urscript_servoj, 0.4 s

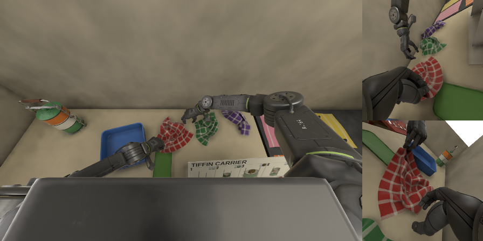R joints 69 25 -112 70 124 -31 -71, 491 -49 870, 1 0 -100, 0 100 0, 35, tips 13 16 104, 20 63 105, 5 64 105, -8 34 56, -18 33 50. L joints -2 48 -50 129 10 -54 29, 309 113 897, 0 0 -100, -81 59 0, 0, tips 14 -46 99, 20 -45 104, 4 -45 103, -9 -36 47, -18 -35 43. Torso joints 877. Base. Head 0 60. Camera 120 1 1530, 50 0 -87, 0 -100 0
servoj([1.1974, 0.4339, -1.9622, 1.2266, 2.1579, -0.5461, -1.2420]) # right
rq_move(144) # right
set_thumb([0.013, 0.016, 0.104]) # right
set_index([0.020, 0.063, 0.105]) # right
set_middle([0.005, 0.064, 0.105]) # right
set_ring([-0.008, 0.034, 0.056]) # right
set_little([-0.018, 0.033, 0.050]) # right
servoj([-0.0402, 0.8391, -0.8692, 2.2438, 0.1670, -0.9420, 0.5132]) # left
rq_move(255) # left
set_thumb([0.014, -0.046, 0.099]) # left
set_index([0.020, -0.045, 0.104]) # left
set_middle([0.004, -0.045, 0.103]) # left
set_ring([-0.009, -0.036, 0.047]) # left
set_little([-0.018, -0.035, 0.043]) # left
set_torso([0.877])
set_base([0.000, 0.000, 0.0000])
set_head([0.0000, 1.0459])

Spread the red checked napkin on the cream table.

servoj([1.1793, 0.4853, -2.0043, 1.3700, 2.0875, -0.4890, -1.2231]) # right
rq_move(145) # right
set_thumb([0.013, 0.015, 0.104]) # right
set_middle([0.005, 0.063, 0.105]) # right
set_little([-0.018, 0.033, 0.051]) # right
set_thumb([0.019, -0.072, 0.079]) # left
set_index([0.016, -0.027, 0.095]) # left
set_middle([0.004, -0.028, 0.093]) # left
set_base([0.000, 0.000, -0.0001])
set_head([0.0022, 1.0456])
